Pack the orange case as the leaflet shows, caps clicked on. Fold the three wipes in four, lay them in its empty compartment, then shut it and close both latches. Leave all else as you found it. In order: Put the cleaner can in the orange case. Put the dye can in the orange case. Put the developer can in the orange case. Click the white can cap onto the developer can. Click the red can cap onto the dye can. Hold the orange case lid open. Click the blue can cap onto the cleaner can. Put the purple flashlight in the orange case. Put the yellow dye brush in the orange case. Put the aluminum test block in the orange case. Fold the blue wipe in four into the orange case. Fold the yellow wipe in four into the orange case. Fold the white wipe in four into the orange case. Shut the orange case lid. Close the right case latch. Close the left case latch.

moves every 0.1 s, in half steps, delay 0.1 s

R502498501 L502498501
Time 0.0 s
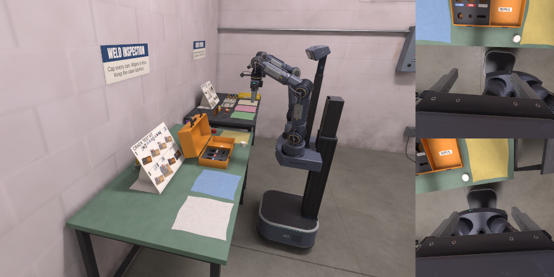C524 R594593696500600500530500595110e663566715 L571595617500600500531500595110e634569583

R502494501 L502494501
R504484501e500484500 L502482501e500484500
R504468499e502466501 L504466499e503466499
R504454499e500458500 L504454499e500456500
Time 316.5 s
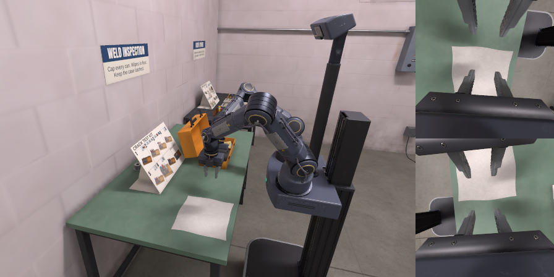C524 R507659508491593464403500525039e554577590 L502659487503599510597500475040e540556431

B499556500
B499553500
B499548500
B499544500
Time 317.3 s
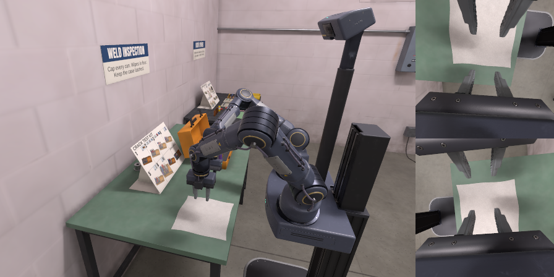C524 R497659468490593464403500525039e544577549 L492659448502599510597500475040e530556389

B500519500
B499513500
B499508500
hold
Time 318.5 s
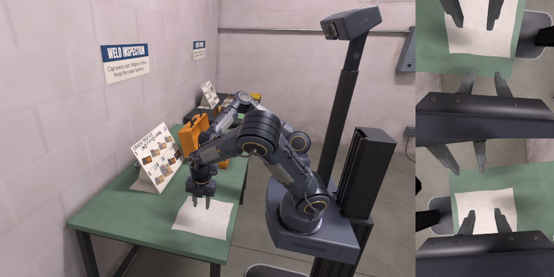C524 R491660462491593464403500525039e542579542 L494661437503599510597500475040e529555380

R468514542503514499500 L542514513500488500500
R468514535508524496500 L538514518498476499500
R470514532510530495500 L534514523496470499500
R471516528508532494500 L532516528498468499500
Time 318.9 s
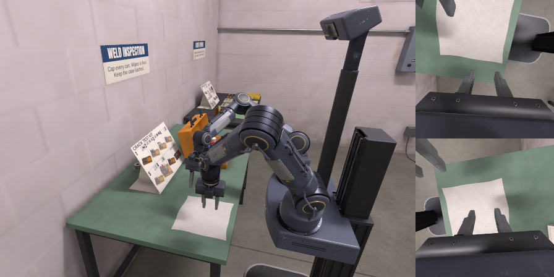C524 R484664471489594467406501534039e542581544 L502664440502600509599500484040e530553383

R472516526508532494500 L532516530497468501500
R472516524508530494500 L532516530497470501500
R470516525510530495500e484508479 L532516530498470499500
R473516522510530497500 L529518527496470499500
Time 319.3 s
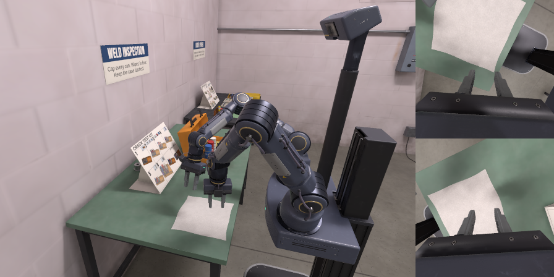C524 R477667477487596477417502555039e539581539 L509667446499600508600500508040e529552391

R476518519510532497500 L526518528497468501500
R479516516508530494500 L525518526497470501500
R485518512506530494500 L520518522498470499500
R490520505502532494500 L515518518499468497500
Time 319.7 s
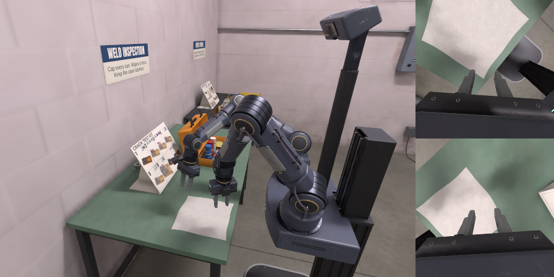C524 R471671482486598486432500573039e536582534 L514672452498600505595500530040e527552402

R494518500502532494500 L511518517499466497500
R499518497502532494500 L510520514498468499500
R502520494502532494500 L508520513500468500500
R500520494502532494500 L506520513500468500500
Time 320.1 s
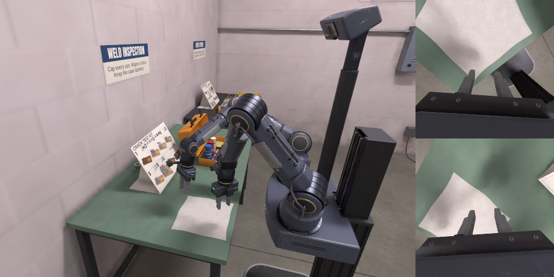C524 R470676482488599492451502587039e533583529 L517676456498600503585500553040e526553410

R499520496502532494500 L506520513498468499500e493512531
R502520494500532494500 L506520513498466499500
R502520494500532494500 L506520513498468499500
R502520494502532494500 L508520513501468498500
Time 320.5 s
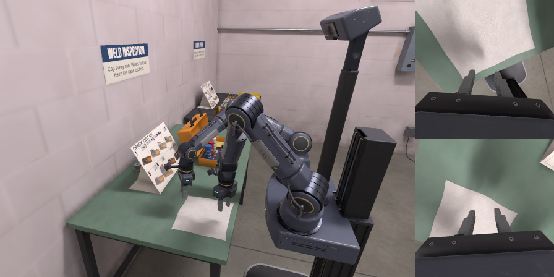C524 R469681481491599495474502597039e531585524 L517681459498600502570500572040e525555418

R500520494502532494500 L508520513501468498500
R500518494502532494500e487522483 L506520513498468499500
R502520494502532494500 L506520513498468499500
R502520494500532494500 L506520513500468500500
